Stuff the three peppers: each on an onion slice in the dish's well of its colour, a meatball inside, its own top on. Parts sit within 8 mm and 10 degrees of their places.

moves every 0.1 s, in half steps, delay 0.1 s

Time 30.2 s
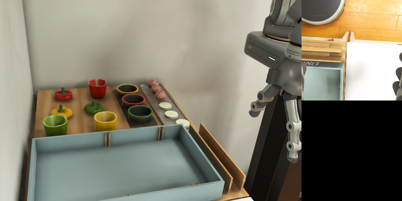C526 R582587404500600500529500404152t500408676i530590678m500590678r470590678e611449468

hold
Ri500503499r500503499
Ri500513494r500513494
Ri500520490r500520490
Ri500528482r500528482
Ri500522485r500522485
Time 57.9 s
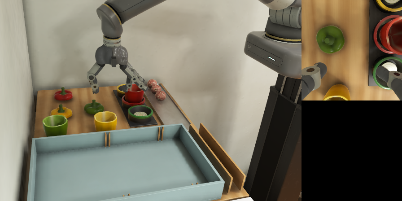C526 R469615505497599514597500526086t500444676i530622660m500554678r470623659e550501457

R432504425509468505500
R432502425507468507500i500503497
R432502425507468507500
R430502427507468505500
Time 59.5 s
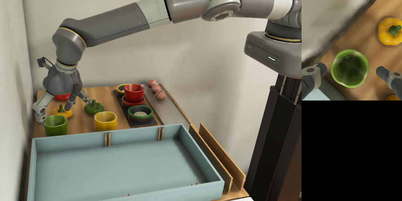C526 R432620465472594519555500584087t500444676i530616665m500554678r470622659e545523456

R496538500i500505496
R498536500i500505496
R500528502t500505500i500506495m500495500r500502498
R500516500
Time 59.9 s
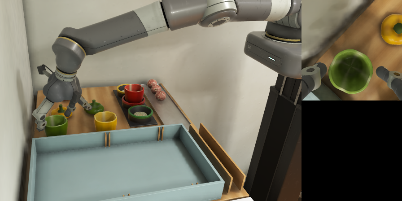C526 R431627465472594519555499584087t500444676i530621660m500554678r470622659e543528457

R500508500m500495500
Rt500505500m500495500
Rm500495500
Rt500505500m500495500
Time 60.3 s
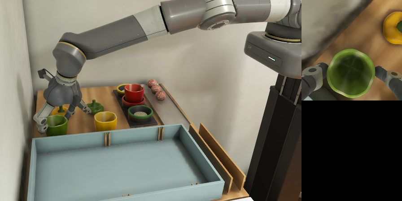C526 R431629465472594519555500584076t500449676i530625657m500548678r470621660e543529457

Rt500501500m500497500
R500490500500502502500t500503499i500497503m500494499r500500499
R500470500500510502500i500494505r500497503
R506446501500518500500t500504499i500492506m500493499r500496503
R523424512500520498500t500505500i500493506r500497502e524458477
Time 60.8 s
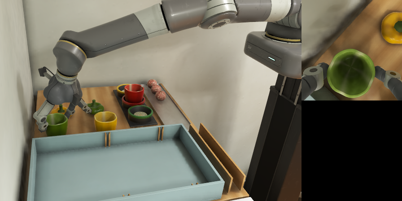C526 R431626465471594520557500582073t500450676i530622659m500546678r470619662e544528457

R545420525500520500500i500492506r500497502e536436464
R569440539500520500500i500492506r500494504e550428458
R586466549500520498500i500496503r500493504
R592482552502522498500i500497502r500494504
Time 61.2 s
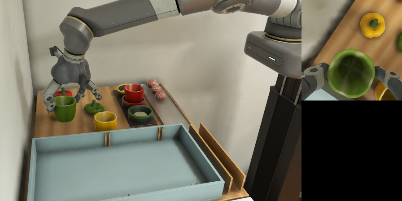C526 R441611470475594523569501572072t500451676i530613667m500546678r470614665e552515450

R594488552502522498500r500494504
R594488552502520498500
R594488554502520498500
R595490556502522498500
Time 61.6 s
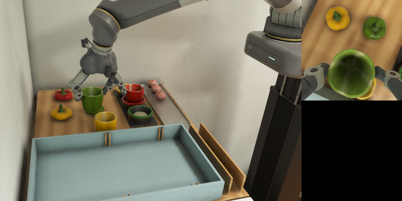C526 R461608482479594526580501560072t500451676i530610669m500546678r470607670e564502443

R592490554502522498500i500499500
R592488552502520498500
R592492552502520498500i500498501
R592504552502520498500i500497502
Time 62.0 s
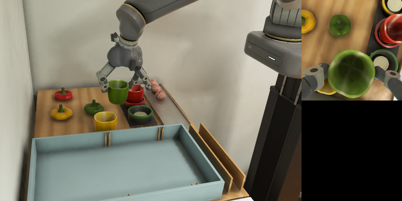C526 R482605494483594529588501547072t500451676i530608669m500546678r470606671e574493440

R579520546502520498500
R554542532502522498500
R528554517502522498500
R511546507500520498500
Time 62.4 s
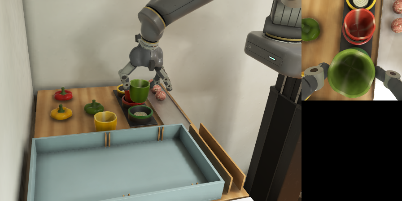C526 R499610503488594532595501532072t500451676i530606671m500546678r470606671e578492438

R502528502500516500500
R500512500
R500504500500502500500
R500500500
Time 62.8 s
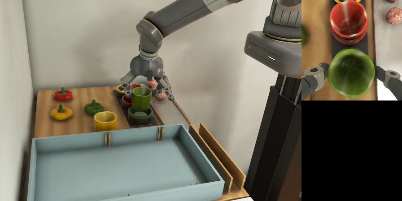C526 R500617504492594534598500521072t500451676i530605671m500546678r470606671e576499436

hold
R500504500
R500518500
R500530500
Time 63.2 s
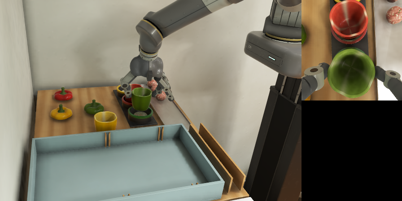C526 R500617504493594533598500521072t500451676i530605671m500546678r470606671e576500436

R500532500
R500526502t500502500m500496500
R500514500t500501500m500499500
R500506500t500499500m500501500
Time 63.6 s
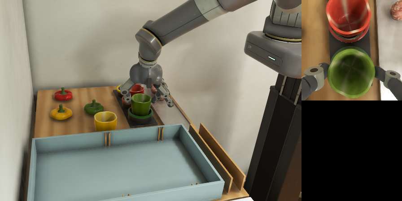C526 R500624504493594534598500521072t500451676i530605671m500546678r470606671e573504436

Rt500497500m500503500
Rt500496500m500504500
Rt500494500i500503498m500506500r500503498
Ri500511493r500511493
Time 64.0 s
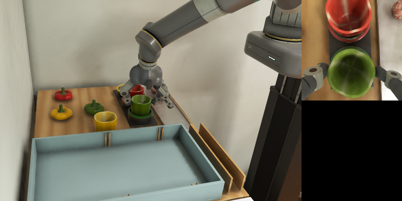C526 R500625504493594533598500521077t500448676i530605671m500549678r470606671e573504436

Rt500499500i500515490m500501500r500514490
R500486500496500498500t500498500i500514490m500502500r500513490
R498466498490502497500i500508493r500506495
R480454482486504498500i500505495r500503497
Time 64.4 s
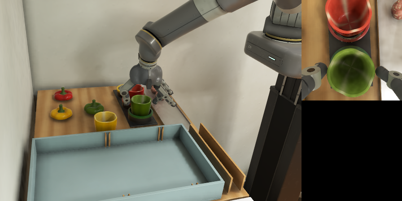C526 R500624504493594532598500521085t500445676i530619662m500553678r470617664e573503436

R453456459486504498500r500503497
R433468441485504496500i500503498r500505496
R426484433485504496500r500506495
R424494434486504498500r500505496
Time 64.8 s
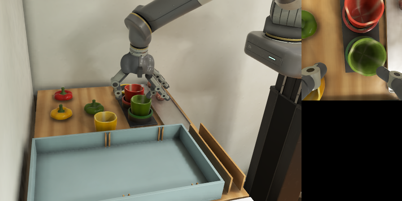C526 R491615496496597522598500518087t500444676i530624657m500554678r470616664e569497441

R426500431484504500500r500505496
R433508439484504500500r500505496
R444516450484504498500
R464522468484504498500
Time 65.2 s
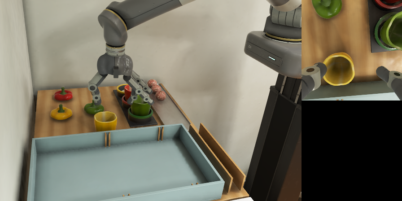C526 R475615481499599512599500515087t500444676i530625657m500554678r470622659e561502446

R483526488484502500500
R496522498486502501500
hold
hold
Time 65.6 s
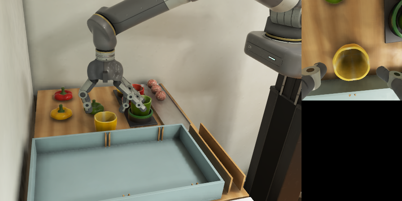C526 R470620476500600501599500512087t500444676i530625657m500554678r470624657e554505451

hold
R500504500
R500518500
R502534500
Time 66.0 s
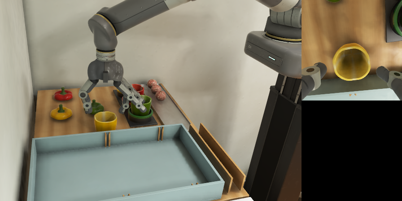C526 R470620476500600500599500512087t500444676i530625657m500554678r470625657e554504451

R502538500
R500532500t500504500m500496500
R500520498t500505500m500495500
R500510498m500495500
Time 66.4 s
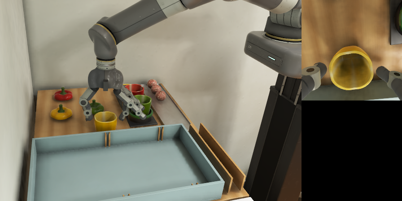C526 R471627476500600500599500512086t500444676i530625657m500554678r470625657e552509451

Rt500505500m500495500
Rt500504500m500495500
R500500502t500505500m500495500
Rt500500499m500499500
R500496500t500503500i500498502m500495500r500498502
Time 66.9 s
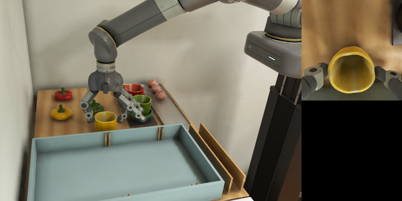C526 R470629476500600500599500512074t500450676i530625657m500547678r470625657e552510451

R500480500500504500500i500494505m500494499r500494505
R500458504500508500500t500504500i500493506r500493506
R504434516500510500500t500505499i500493506m500494499r500493506
R507420531500510500500i500493506r500492506
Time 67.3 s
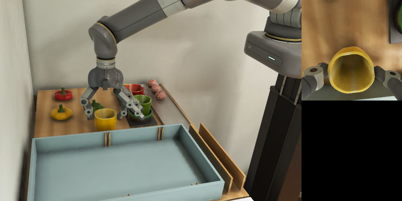C526 R470624476500600500600500509073t500450676i530620661m500546678r470620661e553507451

R510430559500510500500r500494504
R515452581500510498500t500504500i500497502m500494500r500497502
R516470595500510498500r500496502
R516480597500510498500r500495503
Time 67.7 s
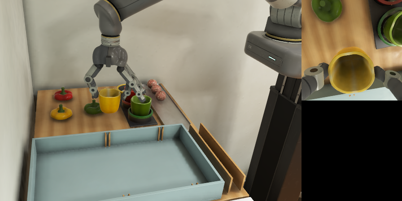C526 R473610488499600500600501501072t500451676i530613667m500546678r470612667e555496455

R516484597500510500500i500498502
R516484597500510500500i500496502m500494499r500495503
R519486599502510500500
R519484599502510500500
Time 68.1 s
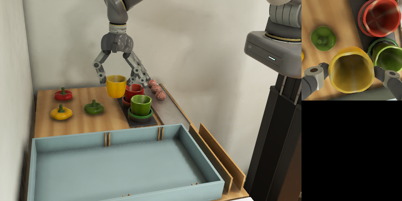C526 R477606510500600499600500494072t500451676i530612668m500546678r470608670e551491463

R516484597500510498500i500496502
R516484597500512498500
R517486599502512500500
R518492597502510500500
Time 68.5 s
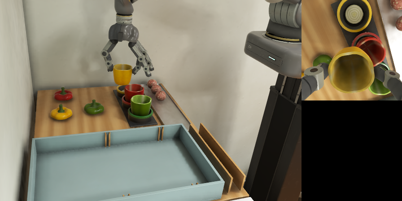C526 R481603532500600500599500485072t500451676i530607670m500545678r470605671e546489474

R515512587500510500500e473516545
R512538575500510500500
R507554548502510500500
R504558520502510502500
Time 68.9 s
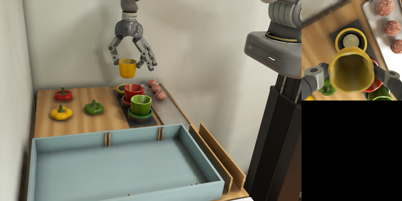C526 R484606552500600500597499477072t500451676i530606670m500545678r470605671e540492484

R502546504500510502500
R502530500500510500500
R500514500
hold
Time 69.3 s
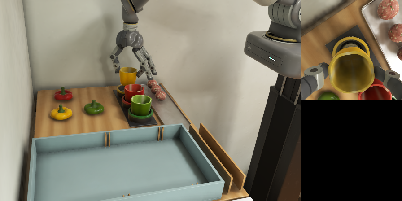C526 R485616554500600500595500470072t500451676i530606670m500545678r470605671e536498486

hold
hold
R500516500
R500532500
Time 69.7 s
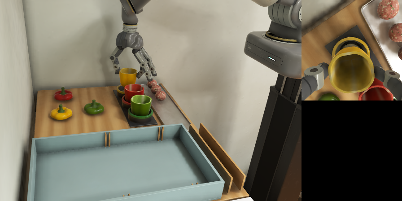C526 R484617554500600500595500469072t500451676i530606670m500545678r470605671e536499485

R500534500
R500526500t500503500m500496500
R502516500t500501500m500499500
R500508500t500499500m500501500
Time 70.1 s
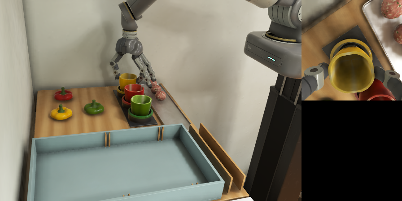C526 R484624554500600500595500469072t500451676i530606670m500546678r470605671e534503486

R500502500t500498500m500502500
Rt500496500m500503500
Rt500495500m500504500
R500500500t500494500i500509494m500506500r500509494
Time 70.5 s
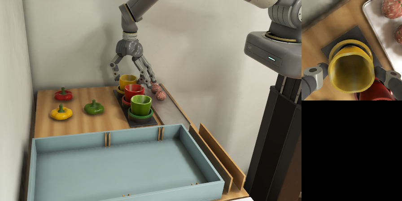C526 R485625554500600500595500469077t500448676i530606670m500548678r470605671e534504486

Rt500497500i500513491r500514491
R500494500502500500500i500515489r500514490
R502478500508500499500i500510493r500511492
R511464507512500497500i500507495r500506494
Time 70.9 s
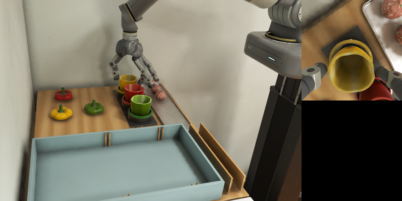C526 R485624554500600501595500469085t500445676i530619662m500553678r470618662e534503486

R535462524513500495500i500504497r500505496
R555472542515500494500t500506500i500502498m500493500
R566490551515500494500t500512500m500488500
R570504555513500495500m500488500
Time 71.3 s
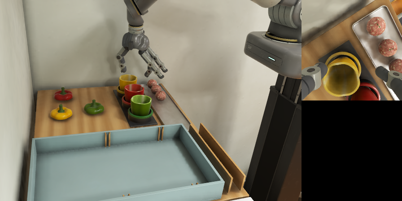C526 R493617561503599512595500470081t500447676i530624658m500551678r470625657e537500480

R568514553513500495500t500512500m500489500
R561518548515500494500t500502499i500499501m500496499
R548524537515500494500t500501500i500501500m500498500
R533528523515500494500t500501500m500498500
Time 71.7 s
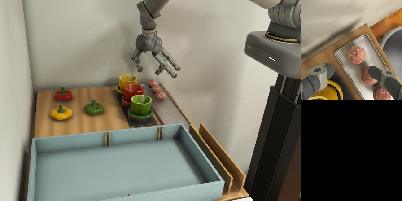C526 R508620573507597523595500470059t500457676i530624657m500539678r470625657e537501480

R517528510515500494500t500505499i500496504m500493499r500498502
R504522502514500497500t500504500i500499501m500498500r500500499
Ri500499500m500496500r500499500
R500502500i500503497m500502501r500502498
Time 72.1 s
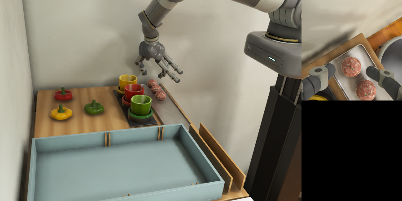C526 R511625575510594532595500470053t500460675i530622659m500536678r470622659e537509475

Ri500502498r500505496
Rr500505496
R500510498m500501500
R502532500
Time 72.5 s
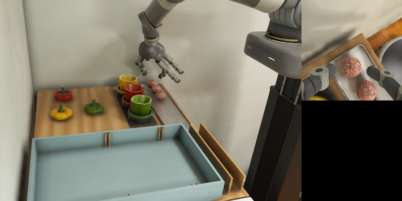C526 R511625575510594532595500470053t500460676i530625657m500537678r470625657e537510474

R502546502
R500546502
R500536500t500505500m500495500
R500520500
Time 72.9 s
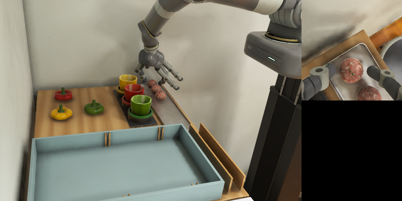C526 R511635575510594532595500470053t500461676i530625657m500537678r470623658e535515475

R500508500t500505500m500495500
R500502500t500505500m500495500
Rt500505500m500495500
Rt500505500m500495500
Rt500501500m500497499
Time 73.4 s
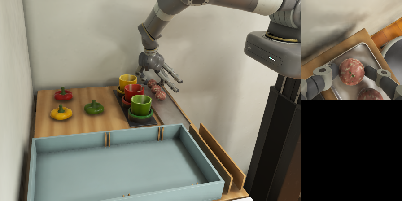C526 R511637575510594532595500470040t500467676i530625657m500530679r470623658e534517476

R500492500i500496503m500497499r500499501
R500472500i500494505r500498502
R496448496t500503499i500493505m500496499r500497502
R484426486i500495504
